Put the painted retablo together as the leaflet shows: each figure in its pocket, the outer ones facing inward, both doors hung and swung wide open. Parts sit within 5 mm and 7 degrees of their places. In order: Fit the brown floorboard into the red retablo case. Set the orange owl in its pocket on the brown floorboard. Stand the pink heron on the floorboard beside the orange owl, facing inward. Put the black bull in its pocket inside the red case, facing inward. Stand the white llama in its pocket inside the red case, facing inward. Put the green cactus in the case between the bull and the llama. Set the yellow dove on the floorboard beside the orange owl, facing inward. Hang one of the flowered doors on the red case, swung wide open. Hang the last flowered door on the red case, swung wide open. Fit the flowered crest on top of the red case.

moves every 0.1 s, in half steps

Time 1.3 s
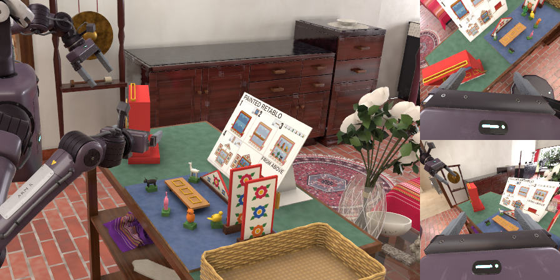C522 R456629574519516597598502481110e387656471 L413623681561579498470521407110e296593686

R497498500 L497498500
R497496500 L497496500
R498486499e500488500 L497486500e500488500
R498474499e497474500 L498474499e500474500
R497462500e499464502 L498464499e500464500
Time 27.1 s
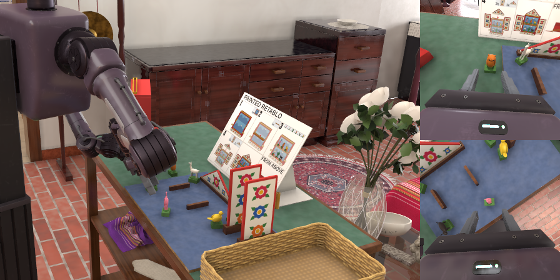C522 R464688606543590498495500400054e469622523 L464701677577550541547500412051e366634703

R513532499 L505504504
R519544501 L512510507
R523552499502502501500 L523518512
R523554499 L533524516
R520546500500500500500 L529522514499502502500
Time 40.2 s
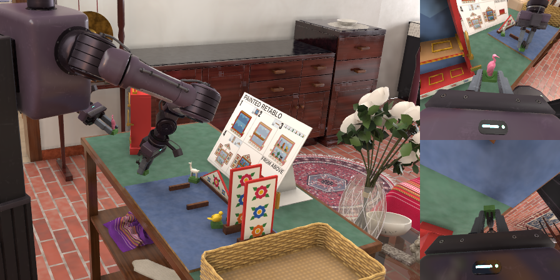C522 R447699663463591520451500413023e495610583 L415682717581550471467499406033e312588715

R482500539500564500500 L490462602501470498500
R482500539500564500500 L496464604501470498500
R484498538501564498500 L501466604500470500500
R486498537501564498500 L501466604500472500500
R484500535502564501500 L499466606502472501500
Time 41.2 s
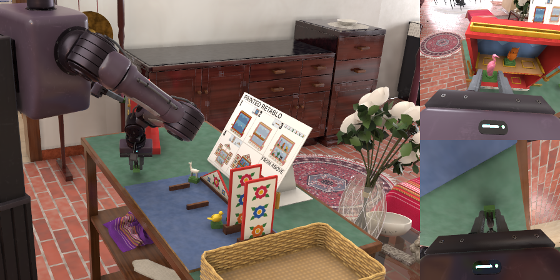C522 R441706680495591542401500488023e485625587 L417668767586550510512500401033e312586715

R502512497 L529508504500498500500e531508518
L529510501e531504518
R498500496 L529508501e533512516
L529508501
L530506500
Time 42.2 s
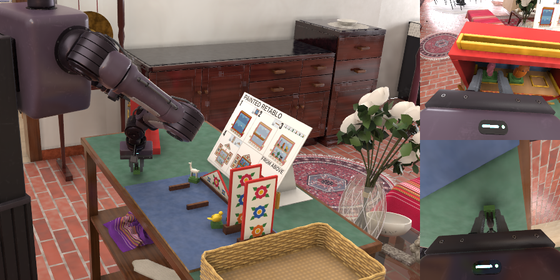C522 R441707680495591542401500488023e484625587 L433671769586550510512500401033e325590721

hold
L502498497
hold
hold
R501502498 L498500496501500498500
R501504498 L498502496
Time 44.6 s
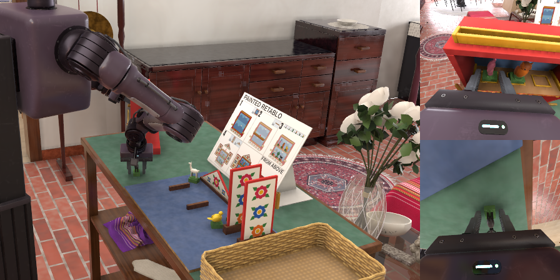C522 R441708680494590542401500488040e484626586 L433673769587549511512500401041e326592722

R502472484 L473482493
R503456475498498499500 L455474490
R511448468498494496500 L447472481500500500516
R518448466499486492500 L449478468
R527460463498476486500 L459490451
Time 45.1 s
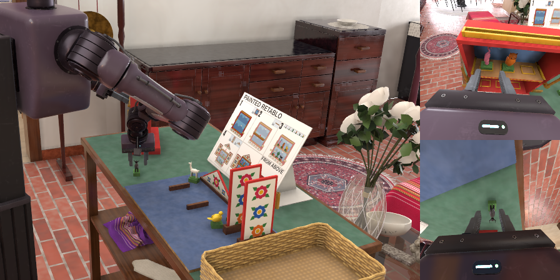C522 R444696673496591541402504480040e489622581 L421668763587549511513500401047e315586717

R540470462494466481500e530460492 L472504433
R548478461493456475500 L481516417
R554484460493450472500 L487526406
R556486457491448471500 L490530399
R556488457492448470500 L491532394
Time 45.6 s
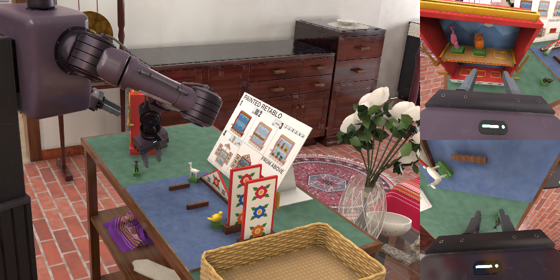C522 R457692663501594535421522443040e496611576 L417673742586549511512500401057e307585712

R557488460492446470500 L492532395
R558488458492446470500 L495534398
R559486459492448470500 L503534401
R559486459492448470500e512460469 L510536401e533530519
R558488461492448470500 L516538403499500502500e547538524
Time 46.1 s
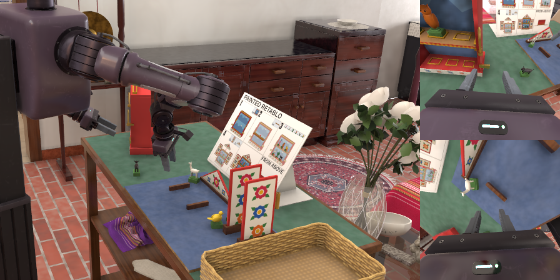C522 R474688651513594531473534410040e500600567 L417684711586549511512500401057e310589714

R558488461492448470500 L524538406e551548522
R558486461492448470500 L528544407
R558486461492446470500 L534544409
R556486461492446470500 L536544413
R557486462492448470500 L539542417
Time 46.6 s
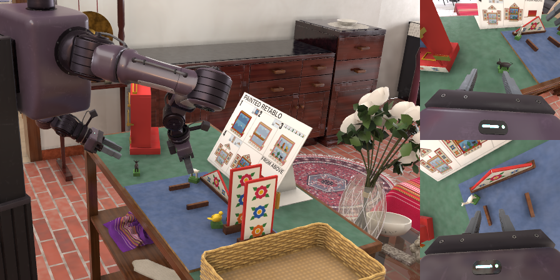C522 R490684641524591534530526408040e500592553 L426696687586550510512500401057e327607717

R557486462492448470500 L534534430
R557486462492446470500 L520524453
R554486463492448470500 L509512474
R550486465494450471500 L503502490
R540488472495458476500 L500500497
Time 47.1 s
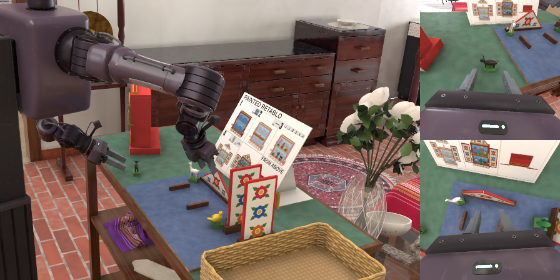C522 R506681631531586541574506433040e495586535 L431701678586550511512500401057e335618714

R529490481496472482500
R516494492497484490500
hold
hold
hold
hold
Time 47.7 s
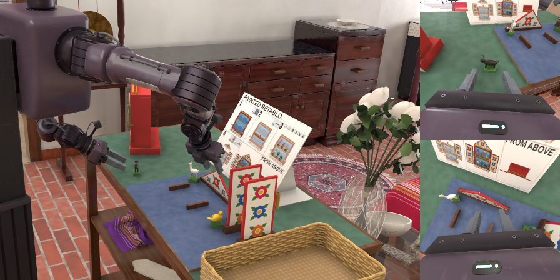C522 R509680629531585543581500441040e493585531 L431701678586550511512500401057e335618715

hold
hold
R496498499 L497500500
hold
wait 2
L504504501502500501500
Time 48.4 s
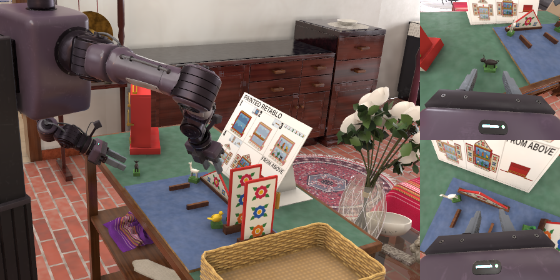C522 R509680629531585543581500441040e493585531 L431701678586550511512500401057e335618715

L516510502
L530516502e532512501
L538522503499500502500
L533522502
L526516502
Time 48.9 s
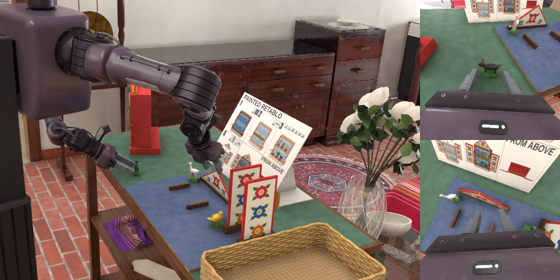C522 R509680629531585542581500441040e493585531 L439706679586551511512500401057e342621714

L516510502
L509504501
R497500500
hold
L498500499500500500460
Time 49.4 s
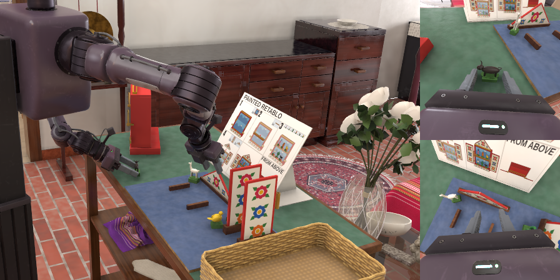C522 R509680629531585543581500441040e493586531 L442708679585551511512500401057e344623713

L498500499500500500460
L498498499500500500460
hold
L497498500501500498460
L497500500501500498490
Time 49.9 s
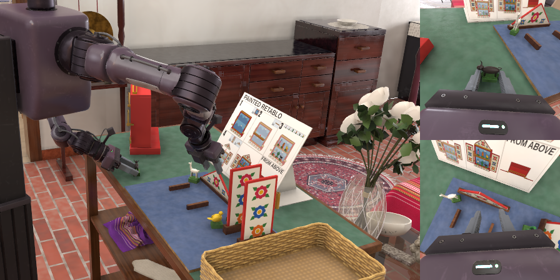C522 R509680629531585543581500441040e493586531 L442708679586550511512500401041e344623713

L498498499500500500490
L498486499500500500490
L496472502
L481464513
L461464526
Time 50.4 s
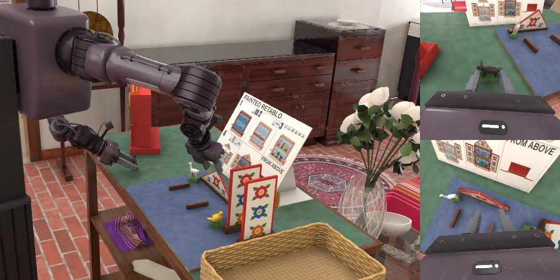C522 R509680629531585543581500441040e493586531 L439702681585551511513500401041e341619715

L442474542
L430482558
L432486566
L441488574e454446506
L452488579
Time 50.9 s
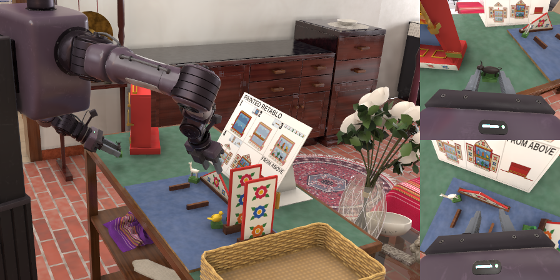C522 R509680629531585543581500441040e493586531 L422697699586550511512500401041e325605718

L464488583
L475488588
L482490593
L490490595
L499490593
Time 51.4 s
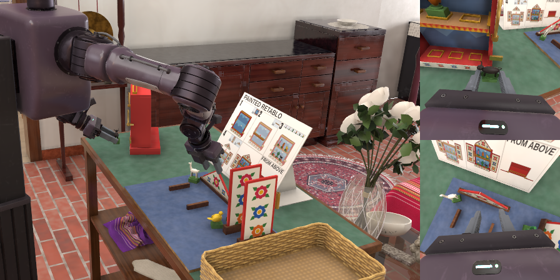C522 R509680629531585543581500441040e493586531 L417695725586550511512500401041e318596717

L505494575
L512498551
L520502527
L527508510
L528510503
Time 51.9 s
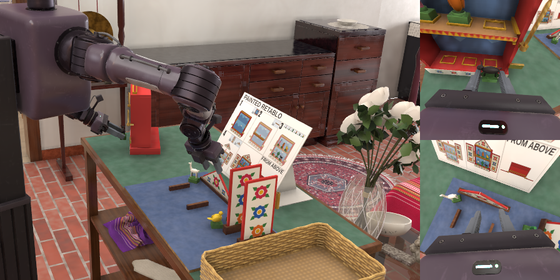C522 R509680629531585542581500441040e493586531 L422696735586550511512500401041e321597719

L527510500
L528508503e530512510
L528506503e533512509
L529504501
L529502501
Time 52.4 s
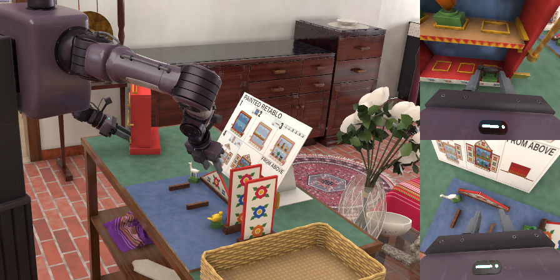C522 R509680629531585543581500441040e493585531 L430698736586550511512500401041e328600721

L529500501
L528498503
L520500503
L514500501
L507500500
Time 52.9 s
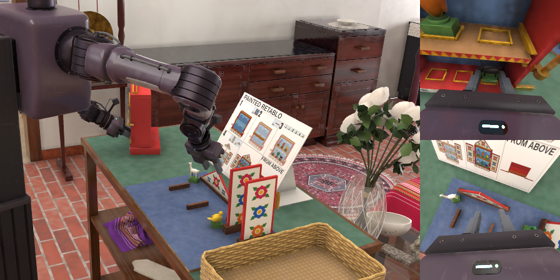C522 R509680629531585542581500441040e493585531 L437698737586550511512500401041e333602721

hold
hold
hold
L498498496501500496500
L498500496500502493500
L498504496500502493500
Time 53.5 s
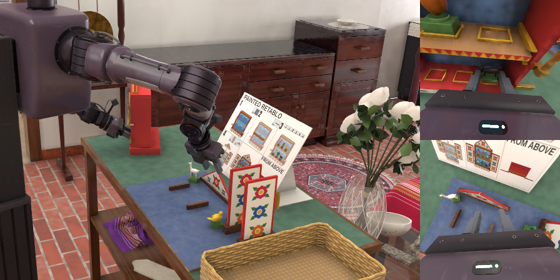C522 R509680629531585543581500441040e493585531 L437699737587548510512500401041e333603721

L500506497
L498504499
L498504499
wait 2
L498498499500500500510
L498498499500500500508
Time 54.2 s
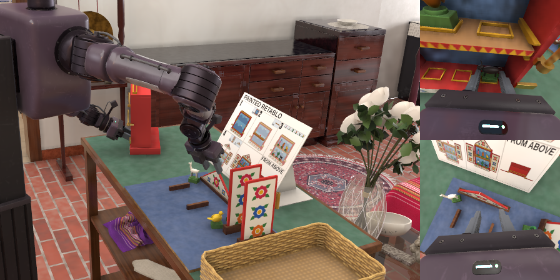C522 R509680629531585543581500441040e493585531 L437700736588547510512500401041e334605721

hold
hold
hold
hold
L497498498
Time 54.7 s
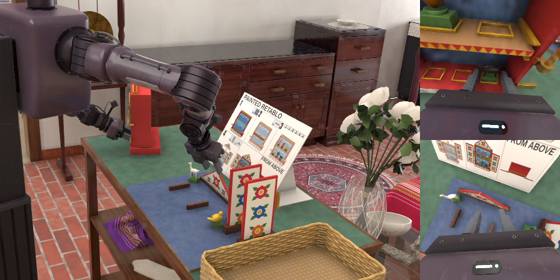C522 R509680629531585543581500441040e493585531 L437700736588547510512500401049e334605721

L490494497
L480488497
L465480494
L451474489500500500488
L450472476500502500500
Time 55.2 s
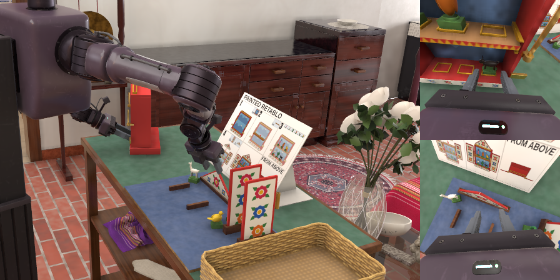C522 R509680629531585543581500441040e493585531 L428695735588547510512500401049e327600720

L457474461502506501500
L468482442500510503500
L479488427499512504500
L490492411501516506500
L497496399501518508500
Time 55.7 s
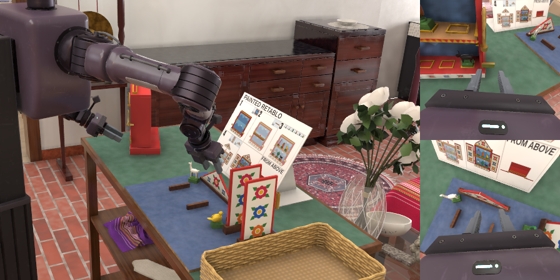C522 R509680629531585542581500441040e493585531 L422692715586551501500501400037e318595718

L505498395501518508500
L512498399502520507500e515506506
L522500409501520508500e526508512
L535498419500518507500e535514513
L546498430500516507500e548518515
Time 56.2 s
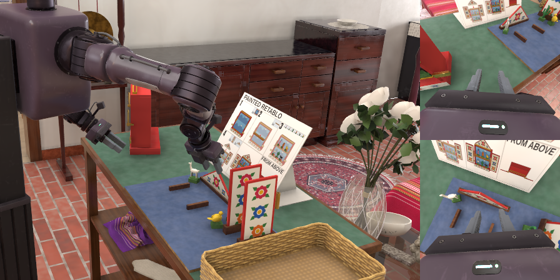C522 R509680629531585542581500441040e493586531 L428692690581557487483501402037e323596719

L559498439501516506500
L574498450502516507500
L584498460502514507500
L591498467501514506500
L594498470500514507500
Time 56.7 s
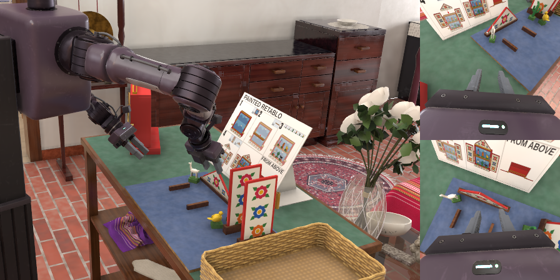C522 R509680629531585542581500441040e493585531 L451692678575562476469501405037e343602723

L594496472500514507500
L594496472501514506500e602504495
L592496473501514506500
L583496474501512506500
L559498481502508504500
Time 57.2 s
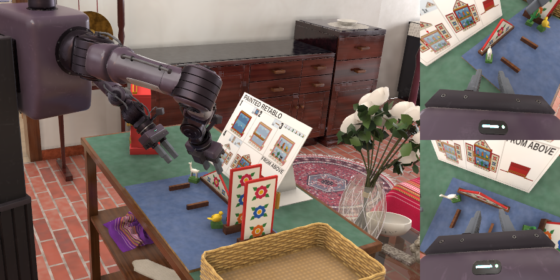C522 R509680629531585543581500441040e493585531 L476692671568566468457500410037e369604721

L534498490502506501500
L512498497
L501498498
L497498500
hold
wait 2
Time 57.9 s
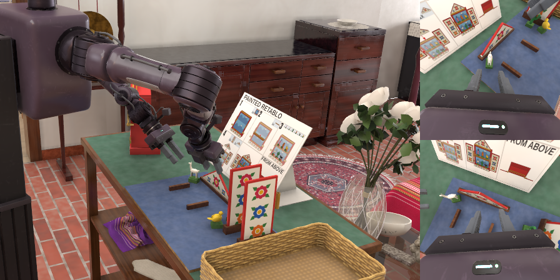C522 R509680629531585543581500441040e493585531 L479691670567567467455500411037e374605720

L502504497
L509512494
L520524490
L532532484502500501500
L539538481
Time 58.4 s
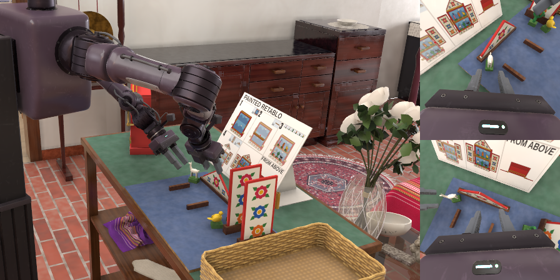C522 R509680629531585543581500441040e493585531 L484697668566567467455500411037e380608716

L539540481
L532534484
L524524488
L515514493
L506508495500500500464
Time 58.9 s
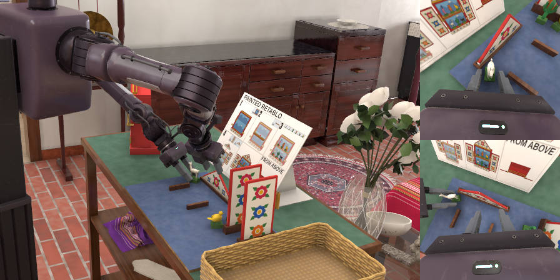C522 R509680629531585543581500441040e493585531 L493705664566567467455500411037e388614708

hold
L498500499
hold
hold
hold
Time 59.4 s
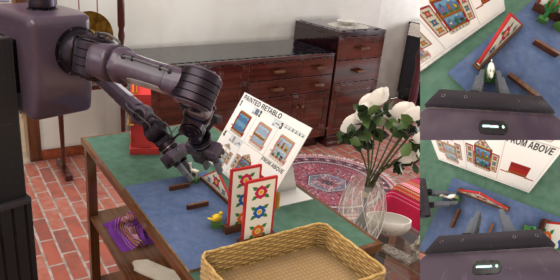C522 R509680629531585543581500441040e493585531 L494706664566567467455500411023e389615708

L497496500
L497484500
L496472499500498500500
L485464497500488500500
L473464493500476500500
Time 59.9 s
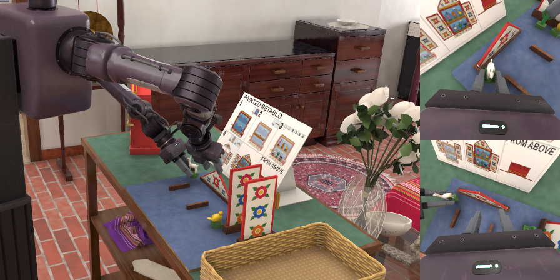C522 R509680629531585543581500441040e493585531 L492700663568568472461500408023e387613710

L453476486498460499500
L435488480500446497500
L428494480501440498500
L427496481500438500500e479538485
L425496480500438500500
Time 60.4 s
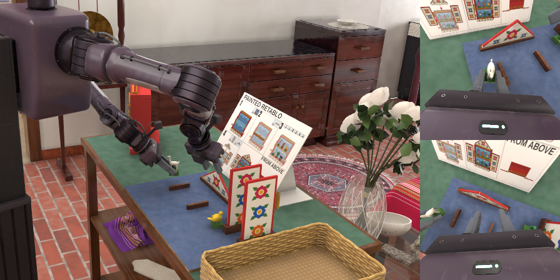C522 R509680629531585543581500441040e493585531 L474697658574567509513500401023e376620711

L424498479501438498500
L423498481501440498500
L425502480500444500500
L443514486502456501500
L464528491503472500500
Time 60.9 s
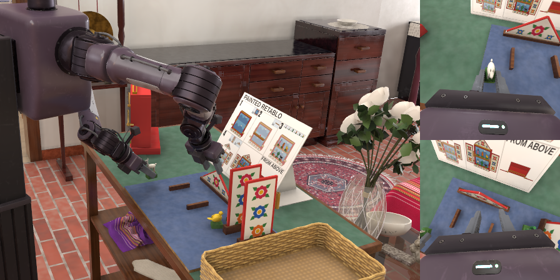C522 R509680629531585543581500441040e493585531 L456699654561567542557500418023e387624702

L484530495501486498500
L492524497500496500500
L496512499
L497502500
L497500500
hold
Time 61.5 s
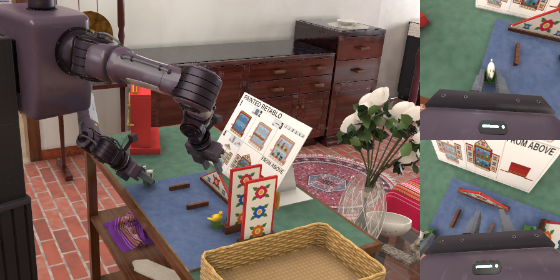C522 R509680629531585543581500441040e493585531 L455703653559567545560500420023e389627698

hold
L498502499
L498504499
L498508499
L498510499
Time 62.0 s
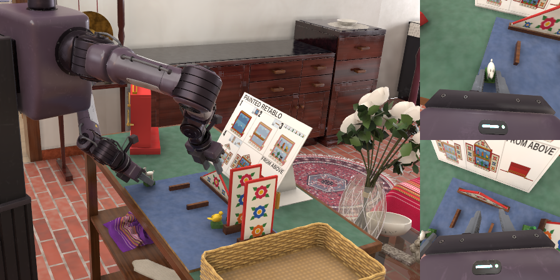C522 R509680629531585543581500441040e493585531 L455705653559567545560500420023e389627697

L497508498
L496504499
L497500500
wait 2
L497500500501500498517
hold
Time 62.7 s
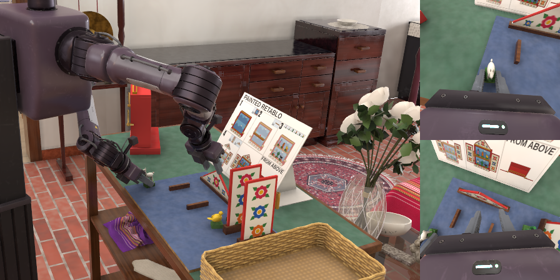C522 R509680629531585543581500441040e493585531 L455706653560567545560500420023e389628697

hold
hold
hold
hold
hold
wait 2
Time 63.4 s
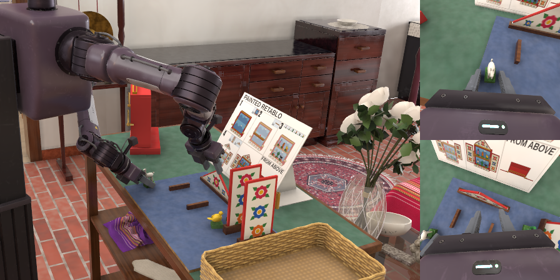C522 R509680629531585543581500441040e493585531 L455706653560566545560500420040e389628697

Le501492508
Le506484512
Le506484509
Le504486508
Le505490506
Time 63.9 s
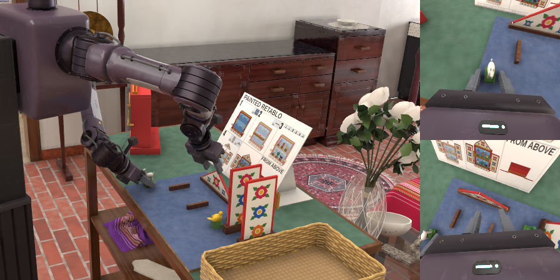C522 R509680629531585543581500441040e493585531 L455706653560566545560500420040e392624698

Le505492504
Le506492502
Le507492500
Le508494499
L498500499499500502500e509496494
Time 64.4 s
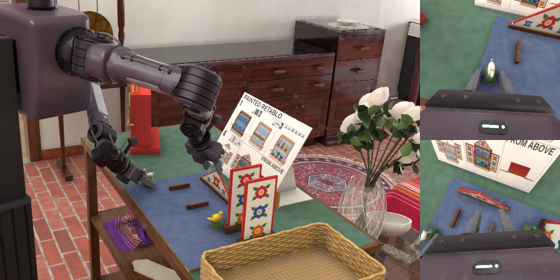C522 R509680629531585543581500441040e493585531 L455706653560566545560500420040e395621699

L497498498e509498494
L491492496e504500498
L486484492e496504502
L475472484e486508505
L462462477
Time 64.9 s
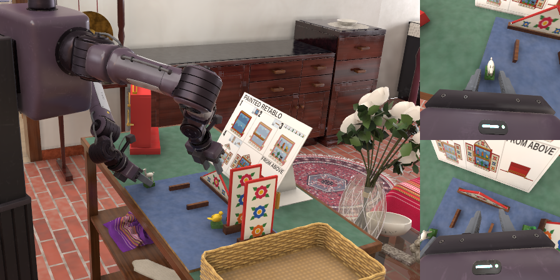C522 R509680629531585543581500441040e493585531 L454704651560567545560500420040e394621699

L458456477
L459454485
L462454502499500502500
L465454521498502503500
R497498500 L469454546498502503500
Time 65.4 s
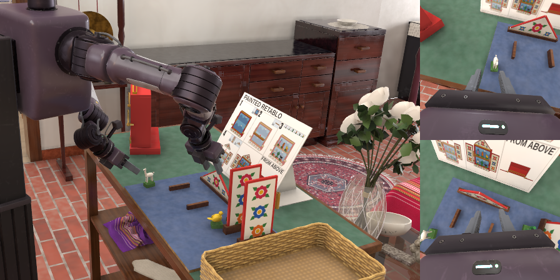C522 R509680629531585543581500441040e493585531 L442690649559568543560500420040e385623705

L473454564496502505500
L473454577497502508500
L473454584497502508500
L473454584495504506500
L473454584495504506500
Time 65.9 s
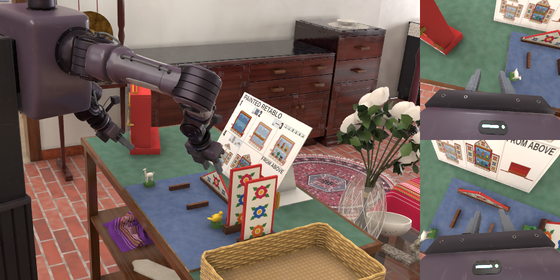C522 R509680629531585543581500441040e493585531 L435677670555574539557500418040e360612720

L477454585495502506500
L475454586495502506500e384496492
L472454589496504505500e414474492
L477452590496502505500e434458499
L475454588497502508500
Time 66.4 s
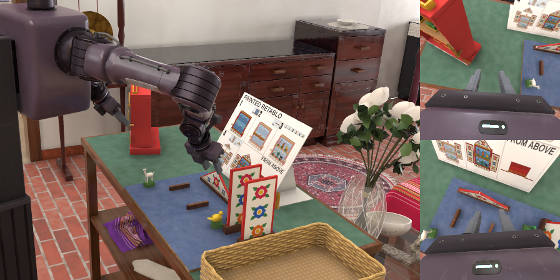C522 R509680629531585543581500441040e493586531 L428665695552579534555500416040e331605720

L475454586497502508500
L475454586495502506500
L475452586495502506500
L475454581495504506500
L479460573495504506500
